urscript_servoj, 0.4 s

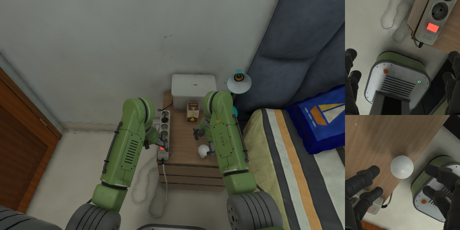R joints -12 -14 65 52 133 130 -70, 490 -114 627, 0 0 -100, -82 -57 0, 64, tips 18 -40 147, 18 40 146, -18 40 146, -18 -40 146. L joints -12 -27 68 68 126 140 -112, 436 121 644, 0 0 -100, 34 -94 0, 126, tips 18 74 147, 18 -74 147, -18 -74 147, -18 74 147. Torso joints 497. Camera 106 4 1335, 59 3 -81, 6 -100 0
servoj([-0.2008, -0.2492, 1.1419, 0.9142, 2.3211, 2.2704, -1.2293]) # right
rq_move(126) # right
set_thumb([0.018, -0.040, 0.147]) # right
set_index([0.018, 0.040, 0.146]) # right
set_middle([-0.018, 0.040, 0.146]) # right
set_ring([-0.018, -0.040, 0.146]) # right
servoj([-0.2108, -0.4722, 1.1951, 1.1785, 2.2057, 2.4387, -1.9462]) # left
rq_move(0) # left
set_thumb([0.018, 0.074, 0.147]) # left
set_index([0.018, -0.074, 0.147]) # left
set_middle([-0.018, -0.074, 0.147]) # left
set_ring([-0.018, 0.074, 0.147]) # left
set_torso([0.497])

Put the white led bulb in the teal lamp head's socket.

servoj([-0.2022, -0.2430, 1.1209, 0.9305, 2.3202, 2.2714, -1.2286]) # right
rq_move(145) # right
set_thumb([0.018, -0.035, 0.147]) # right
set_index([0.018, 0.035, 0.146]) # right
set_middle([-0.018, 0.035, 0.146]) # right
set_ring([-0.018, -0.035, 0.146]) # right
servoj([-0.2101, -0.4754, 1.2203, 1.1728, 2.1822, 2.4709, -1.9708]) # left
set_torso([0.488])
